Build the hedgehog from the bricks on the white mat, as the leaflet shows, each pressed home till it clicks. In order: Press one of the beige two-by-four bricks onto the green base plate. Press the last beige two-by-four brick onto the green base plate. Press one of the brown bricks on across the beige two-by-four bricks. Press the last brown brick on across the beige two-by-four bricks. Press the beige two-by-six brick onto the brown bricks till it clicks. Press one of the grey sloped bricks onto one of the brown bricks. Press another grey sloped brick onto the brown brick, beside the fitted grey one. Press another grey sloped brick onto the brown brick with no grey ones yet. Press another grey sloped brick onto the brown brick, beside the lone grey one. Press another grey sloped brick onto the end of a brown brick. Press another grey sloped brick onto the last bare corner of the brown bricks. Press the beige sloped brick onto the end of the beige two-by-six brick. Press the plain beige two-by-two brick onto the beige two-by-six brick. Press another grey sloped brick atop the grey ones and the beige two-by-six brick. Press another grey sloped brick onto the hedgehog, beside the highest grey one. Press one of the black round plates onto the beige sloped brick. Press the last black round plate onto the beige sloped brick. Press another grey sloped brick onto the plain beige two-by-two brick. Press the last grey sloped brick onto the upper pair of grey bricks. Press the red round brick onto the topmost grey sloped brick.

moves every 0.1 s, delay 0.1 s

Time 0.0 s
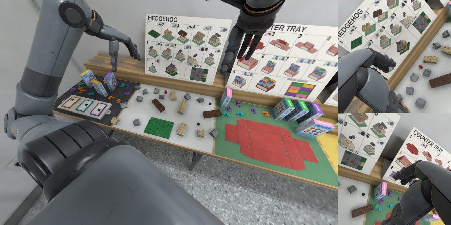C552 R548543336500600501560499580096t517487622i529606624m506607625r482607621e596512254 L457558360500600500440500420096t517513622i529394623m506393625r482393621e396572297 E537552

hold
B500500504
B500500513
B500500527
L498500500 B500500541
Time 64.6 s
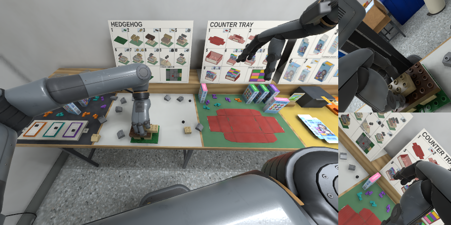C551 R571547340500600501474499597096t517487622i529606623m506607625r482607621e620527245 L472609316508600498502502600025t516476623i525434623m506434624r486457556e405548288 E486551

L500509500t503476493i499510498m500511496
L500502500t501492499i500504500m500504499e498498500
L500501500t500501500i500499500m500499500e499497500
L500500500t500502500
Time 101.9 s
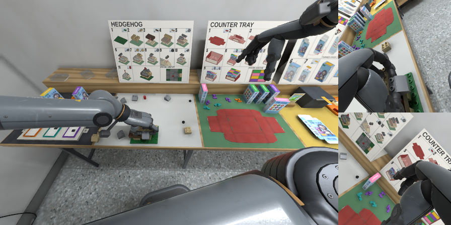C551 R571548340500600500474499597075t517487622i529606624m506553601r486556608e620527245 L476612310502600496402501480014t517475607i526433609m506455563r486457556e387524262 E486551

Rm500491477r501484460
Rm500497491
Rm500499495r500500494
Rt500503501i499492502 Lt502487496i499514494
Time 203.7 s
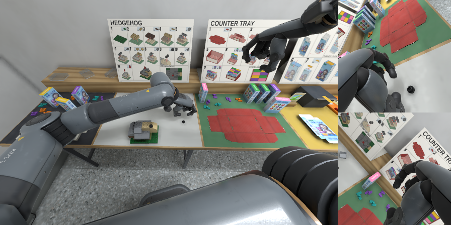C551 R571547340501600500474500597023t517519608i526574609m506544574r487540566e623539249 L520613337500600500403500476015t517476608i526432609m506456575r487460567e418571290 E486551

hold
L500505495
L500509491
L500512492
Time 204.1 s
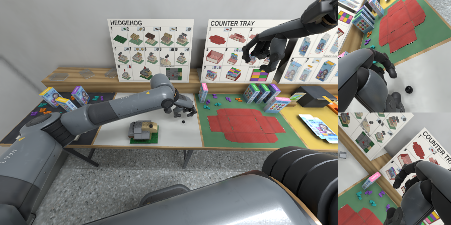C551 R571547340501600500474500597023t517519608i526574609m506544574r487540566e623539249 L520614336500600500403500476015t517476608i526432609m506456575r487460567e417571290 E486551

L500514496
L500514498
L500512500
L500510500
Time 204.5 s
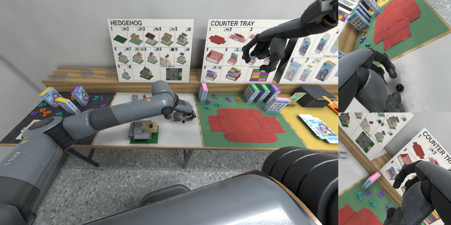C551 R571547340501600500474500597023t517519608i526574609m506544574r487540566e623539249 L520620334500600500403500476015t517476608i526432609m506456575r487460567e417574288 E486551

L500509500
L500508500
L500506500
hold
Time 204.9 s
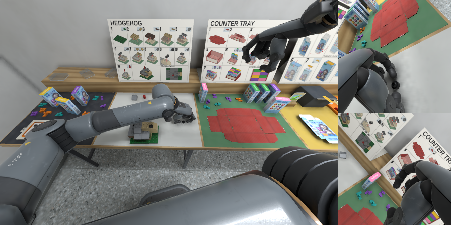C551 R571547340501600500474500597023t517519608i526574609m506544574r487540566e623539249 L520624334500600500403500476015t517476608i526432609m506456575r487460567e417576288 E486551

hold
L500498500
L500496500
L500496500
hold
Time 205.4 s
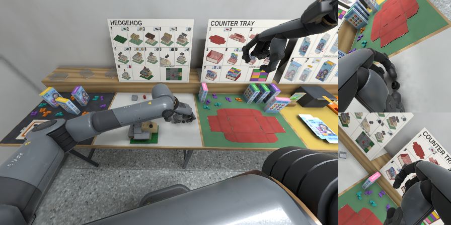C551 R571547340501600500474500597023t517519608i526574609m506544574r487540566e623539249 L520623334500600500403500476015t517476608i526432609m506456575r487460567e417576288 E486551

L500499500
hold
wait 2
Lt500495500i499505500
hold
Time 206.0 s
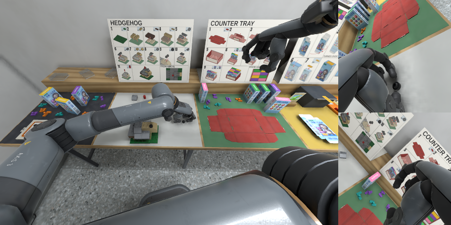C551 R571547340501600500474500597023t517519608i526574609m506544574r487540566e623539249 L520622334500600500403500476014t517475608i526433609m506456575r487460567e417576288 E486551

Li499505500
Li499505500
Lt500499500i499505500
Lt500498500i499506500
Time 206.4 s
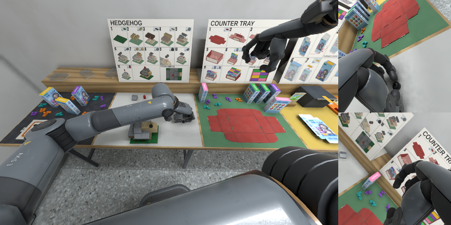C551 R571547340501600500474500597023t517519608i526574609m506544574r487540566e623539249 L520622334500600500403500476006t517471608i525440609m506456575r487460567e417576288 E486551

Lt500497500i499506500
Lt500497500i499506500
Lt500499500i500503500
Lt501498498i500503497
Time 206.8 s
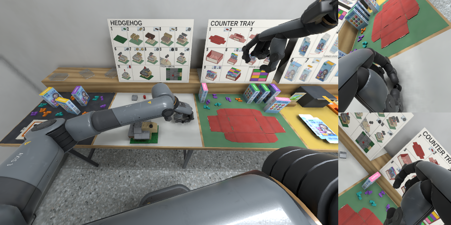C551 R571547340500600500474500597023t517519608i526574609m506544574r487540566e623539249 L520622334500600500403500476002t517469609i525444610m506456575r487460567e417575288 E486551

Lt501495497i500505496m500500497r500500497
Lt501492496i499507495
L500494500m500500497r500500497
L500484499t501491497i499509496m500500497r500500497
